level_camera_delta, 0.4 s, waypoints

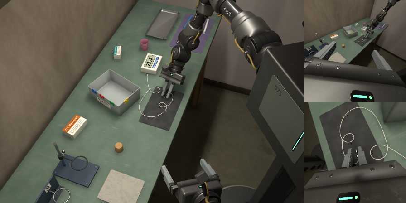R 64 1150 1005, -33 79 -52, -85 0 53, 16. L 90 810 431, -31 34 89, 95 15 27, 110. Camera 1169, 0 77 64, 100 0 0

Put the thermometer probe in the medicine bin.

R500506500500500500500 L500500500
